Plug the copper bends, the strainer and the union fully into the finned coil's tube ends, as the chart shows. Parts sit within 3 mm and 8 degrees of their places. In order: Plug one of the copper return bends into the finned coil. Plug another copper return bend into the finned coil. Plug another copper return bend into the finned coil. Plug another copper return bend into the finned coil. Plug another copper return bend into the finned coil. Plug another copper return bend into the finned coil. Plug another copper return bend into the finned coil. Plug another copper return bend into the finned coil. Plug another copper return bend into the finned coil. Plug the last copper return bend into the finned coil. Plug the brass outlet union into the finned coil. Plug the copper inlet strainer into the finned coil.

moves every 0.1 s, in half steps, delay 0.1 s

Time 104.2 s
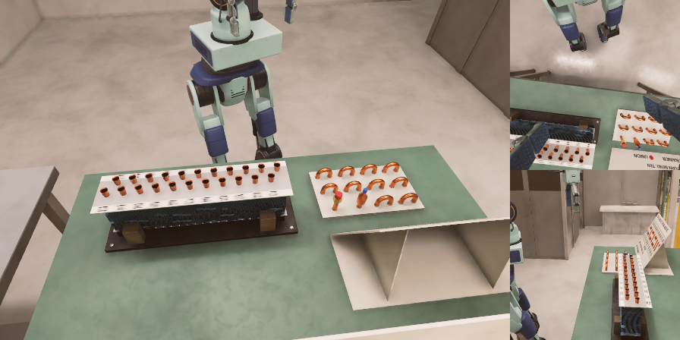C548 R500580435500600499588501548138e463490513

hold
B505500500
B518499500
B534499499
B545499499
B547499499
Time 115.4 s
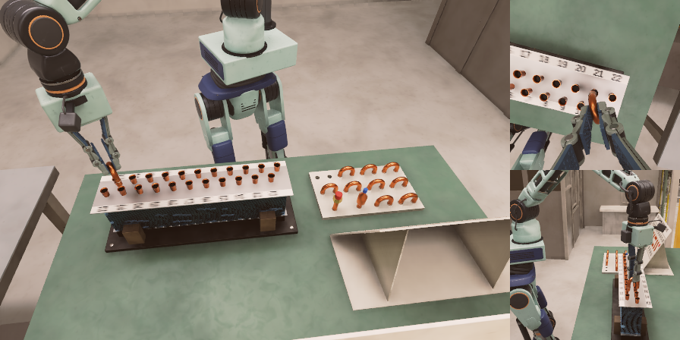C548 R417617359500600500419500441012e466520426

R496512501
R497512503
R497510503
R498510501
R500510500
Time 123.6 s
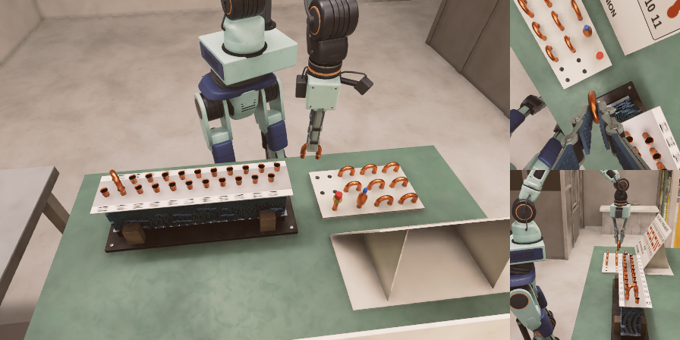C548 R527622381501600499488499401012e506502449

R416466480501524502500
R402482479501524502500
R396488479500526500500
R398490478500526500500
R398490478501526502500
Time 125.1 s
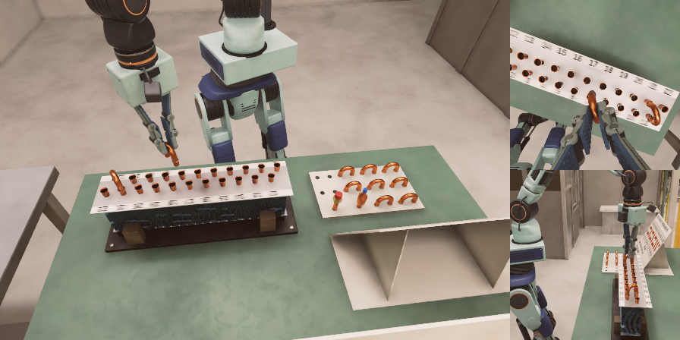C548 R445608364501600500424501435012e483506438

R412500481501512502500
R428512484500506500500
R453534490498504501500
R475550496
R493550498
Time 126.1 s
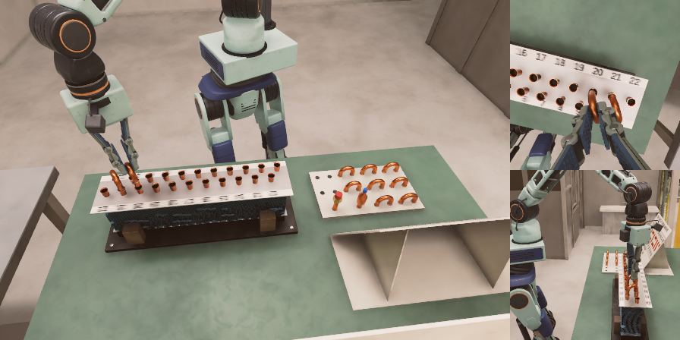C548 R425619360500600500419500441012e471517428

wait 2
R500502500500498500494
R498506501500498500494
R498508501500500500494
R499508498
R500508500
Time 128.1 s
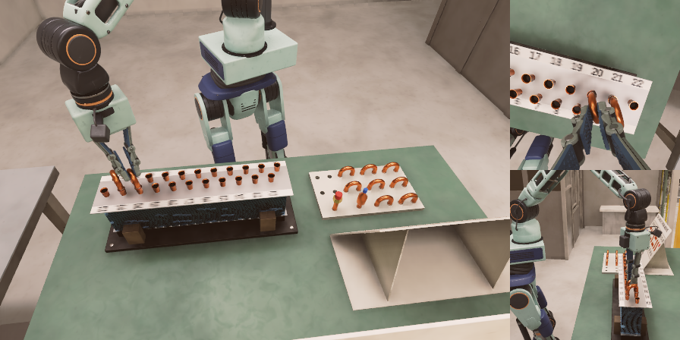C548 R425624360500600500420500441011e471518426

R500500500500500500509
hold
hold
hold
hold
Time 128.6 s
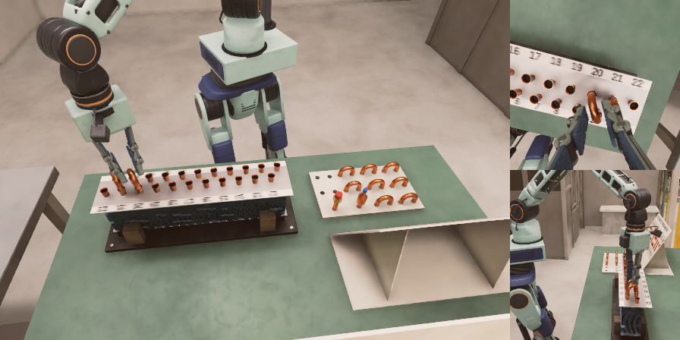C548 R425624360500600500420500441024e471518426

R500498500
R500486500
R501470502
R510456503
R522452507500498500506
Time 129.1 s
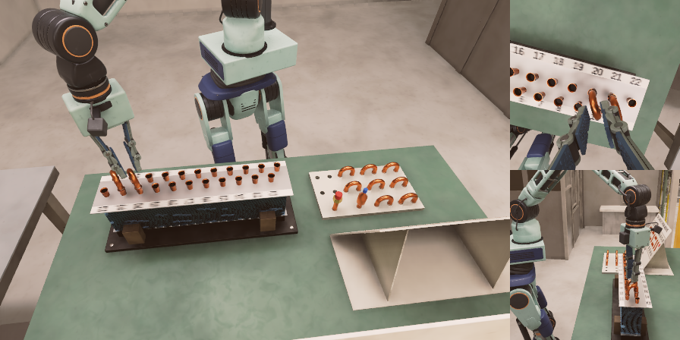C548 R426618360500600500419500441021e472516428

R548472514500496500500
R572492520500494500500
R589506527502490499500
R599512532502484499500
R606514533500478500500
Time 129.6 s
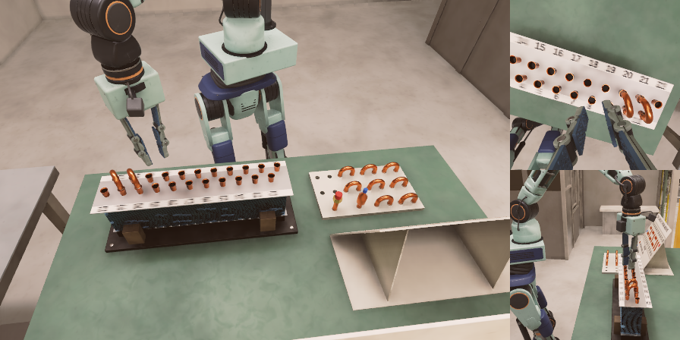C548 R446616367500600500425500434027e482507437

R605512531500476500500
R603512530502474499500
R604514532502474499500
R604512532502476499500
R604512534500476500500
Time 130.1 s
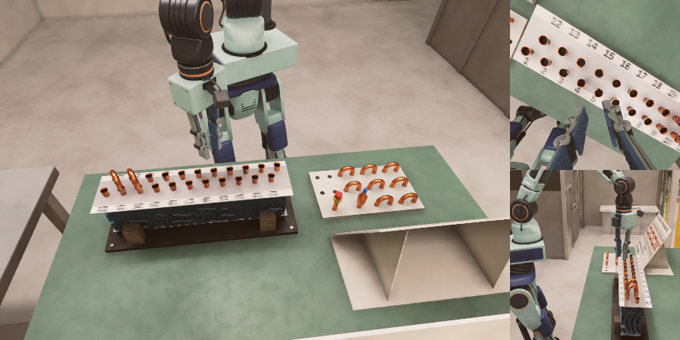C548 R472619374500600500441500419027e490502445

R604514532500476500500
R604514532502474499500e518492521
R604514532502474499500
R601512531501476497500
R604512532501476497500
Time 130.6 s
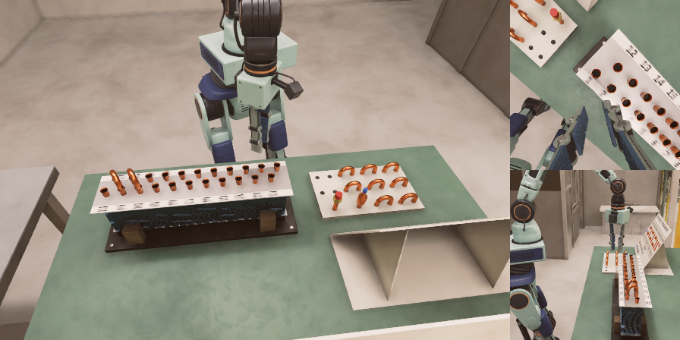C548 R500623383499600500462499408027e497499452

R602516533500474500500
R601524531500474500500
R597534530501476497500
R591548528501476497500
R587558527500474500500
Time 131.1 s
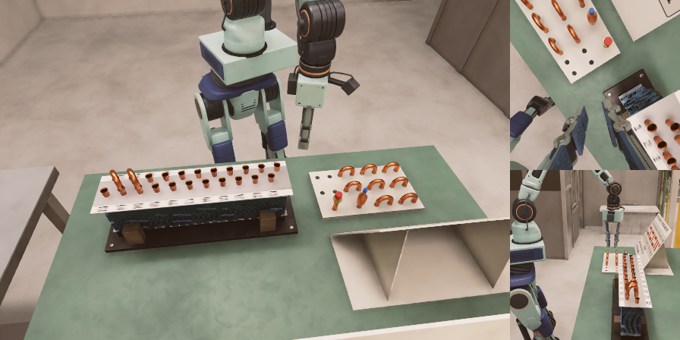C548 R528630391500600500485500401027e505500453

R584562524500474500500
R584564524499476498500
R584564524499480498500
R582562525499482498500
R577562523499488498500
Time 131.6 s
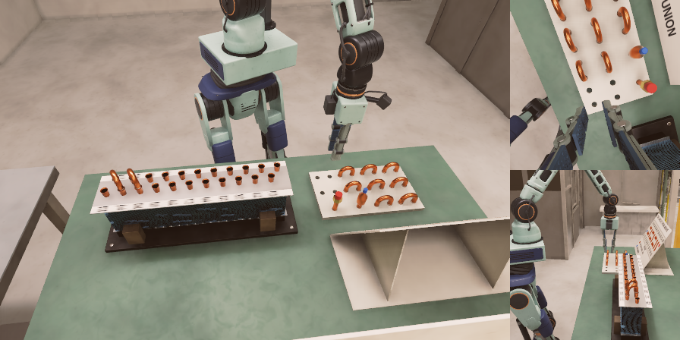C548 R552648398499600500507501400027e520509446

R563558519499494498500
R542548514
R522534507
R507516502
R502504499e495502493
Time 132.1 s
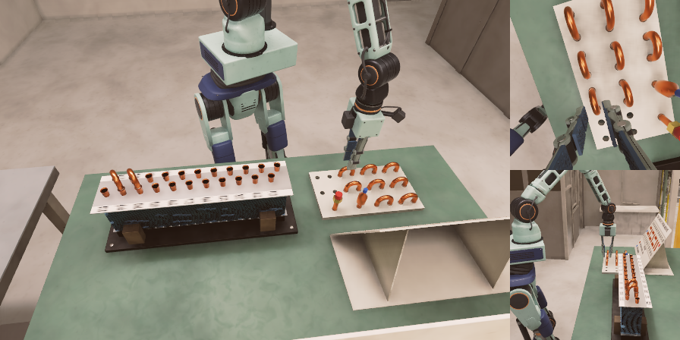C548 R564661402500600500511500401027e532519442

Re492498495
hold
hold
R500506500
R500514500
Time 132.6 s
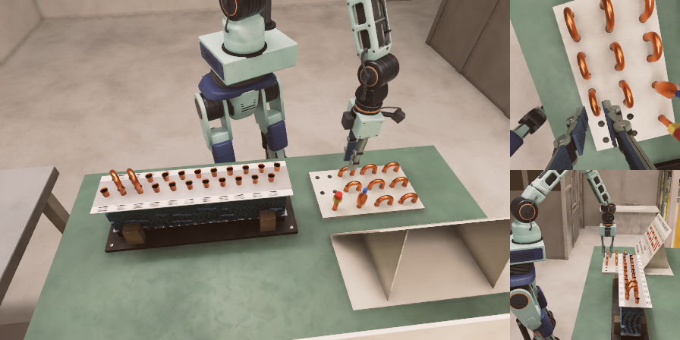C548 R564661402500600500511500401027e531519441

R500520500
R500522500
R500520500
R500516500500500500483
R502510499
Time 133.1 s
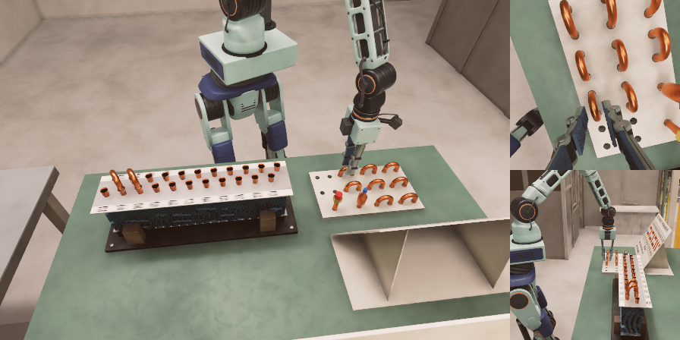C548 R564666402500600500511500401026e533522439

R500506500
hold
R500502500
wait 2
R500492500
R498478501
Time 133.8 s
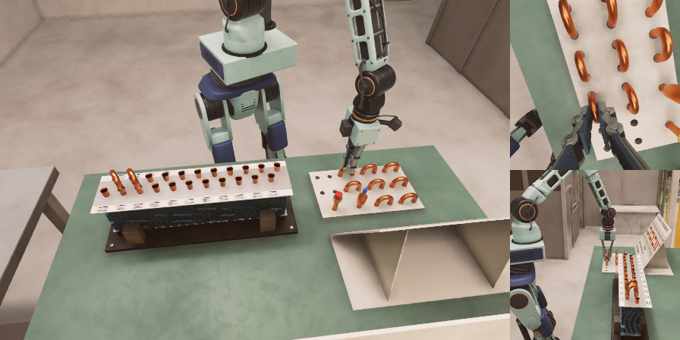C548 R564667402500600500511500401012e534523439

R496460500
R488444496
R469432490
R448426485
R433426480
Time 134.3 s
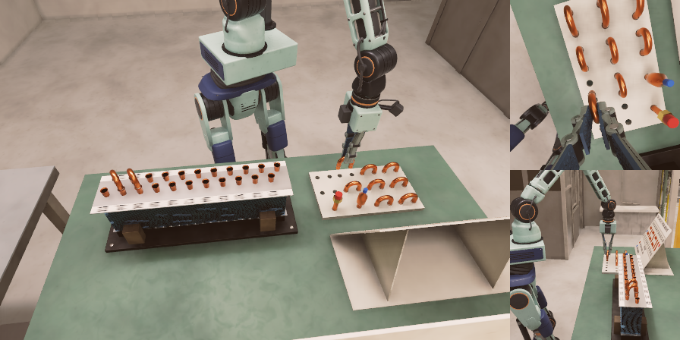C548 R559653401500600500511500401012e528515444

R428428478
R426430478
R427430480
R424428479
R426428478
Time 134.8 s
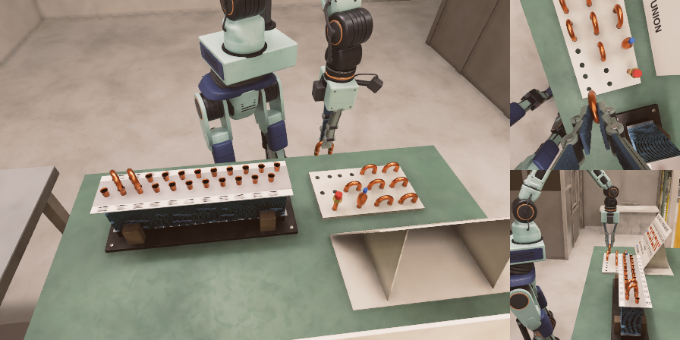C548 R539633395500600500511500401012e511503451

R425430477
R423434475
R416452474
R407468473500500500500
R402480470
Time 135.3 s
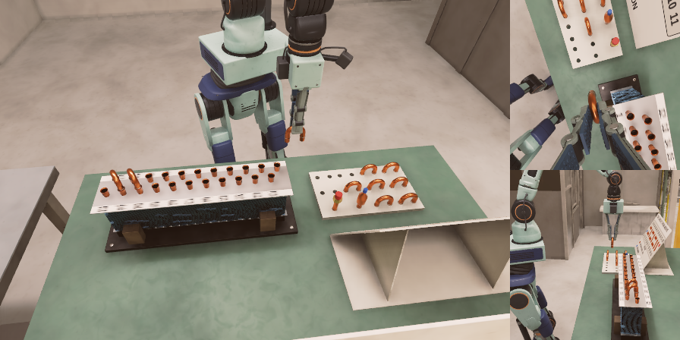C548 R517616389500600500511500401012e499496459

R402486470
R402490470
R397490470e468504484
R398488472
R399488469
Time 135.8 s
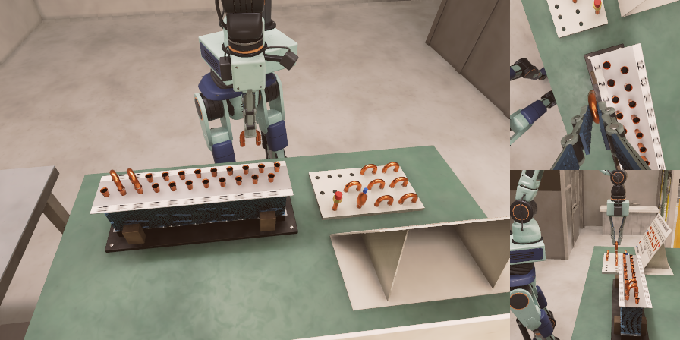C548 R486612380500600500511500401012e490497455

R402490470
R402490470
R400488471
R399488469
R399488469
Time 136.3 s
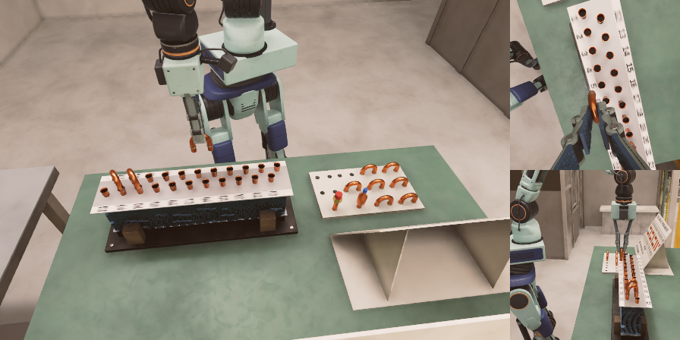C548 R461609373500600500511500401012e484500449

R402490472
R416498476
R430510479
R457532486
R476550494
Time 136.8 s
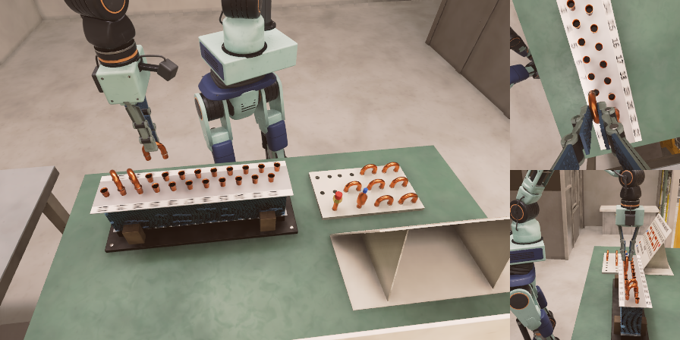C548 R437611366500600501511501401012e474507438

R493550498498500501500
R499538498
R500518500
hold
hold
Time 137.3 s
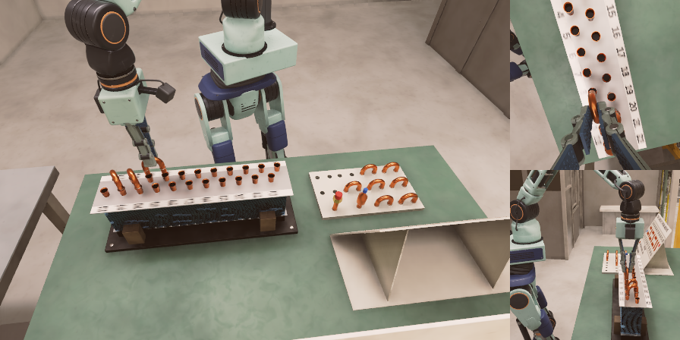C548 R436619366500600500511500401012e473510435

hold
hold
R500502500500500500494
R502508499500500500494
R502512499500500500494
R502512499
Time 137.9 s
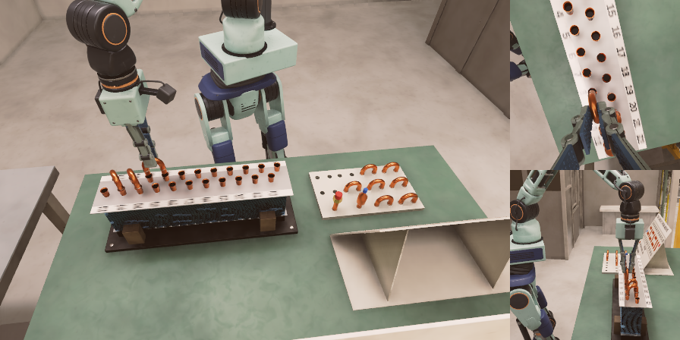C548 R436620365500600500511500401012e473510435

R500510500
R500510500
R500510500
R500510500
R500510500
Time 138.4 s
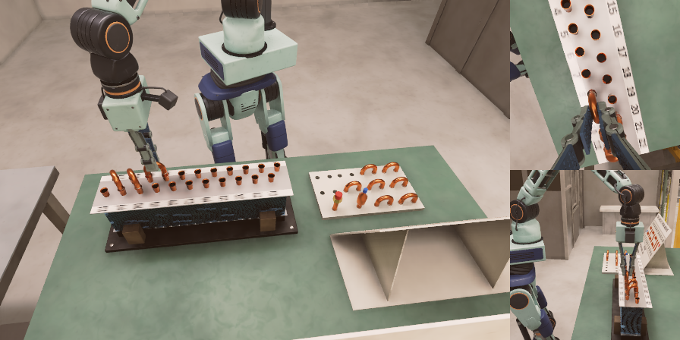C548 R436623365500600500511500401011e472511434

R500512500
R500510500
hold
hold
R500504500
R500500500500500500514
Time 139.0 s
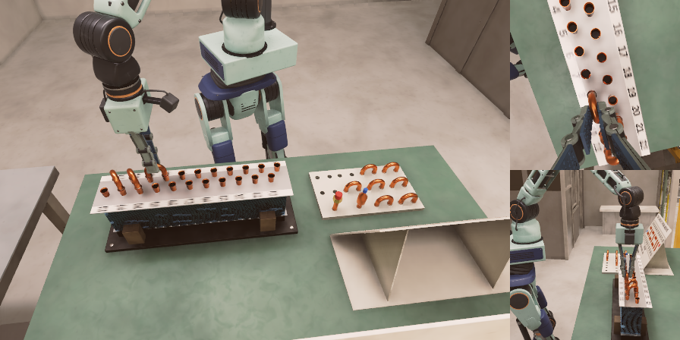C548 R436624365500600500511500401011e472511433

R500500500500500500509
hold
hold
R500498500
R500486500
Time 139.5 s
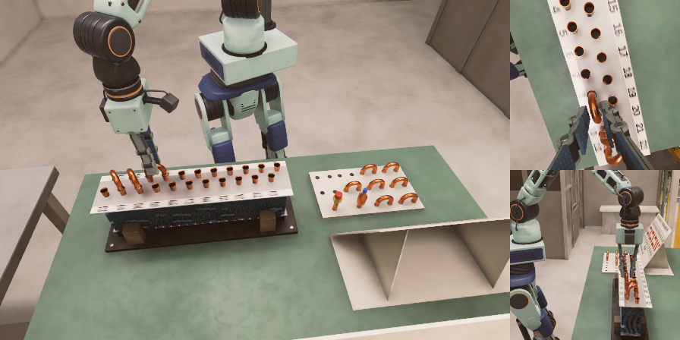C548 R436624365500600500511500401021e473511433

R502470499
R509456501
R520452503500500500506
R546470509
R571492514
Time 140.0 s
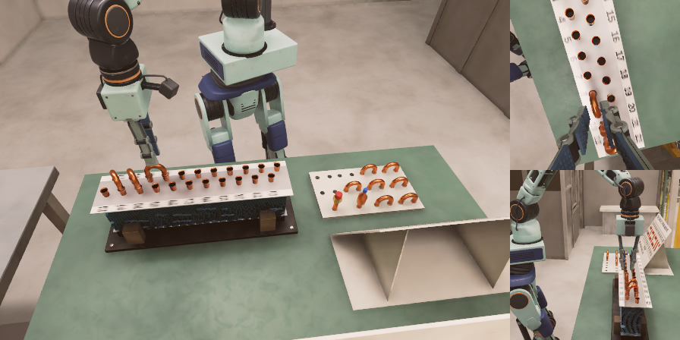C548 R439616366500600500511500401022e474508437

R594508517502500499500
R602514517
R607516518
R607514518
R605514519e528488517
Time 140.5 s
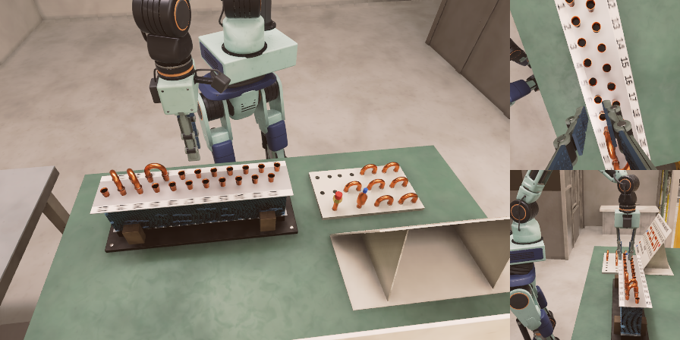C548 R466617370500600500511500401027e487502444

R605516519
R605514519
R605514519
R605514519
R605514519
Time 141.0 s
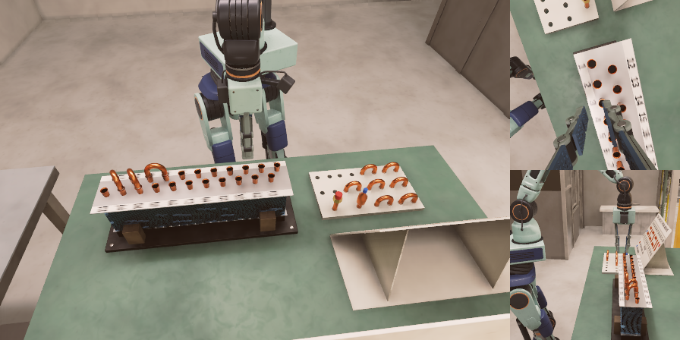C548 R493621375500600500511500401027e494501447

R607516518
R605518519
R602524517
R600532516500500500500
R595546516
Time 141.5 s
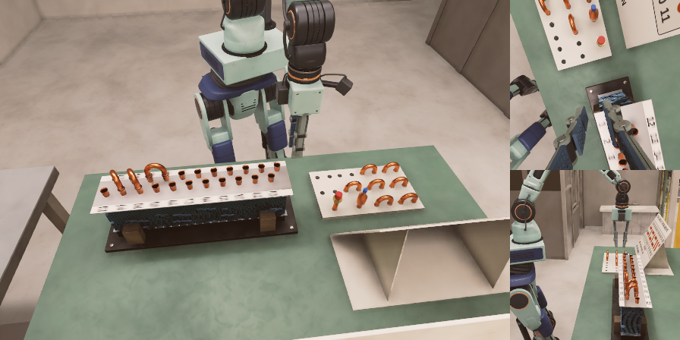C548 R522626380500600500511500401027e504502448

R588558514
R584564514
R582566514
R582566514
R582564514
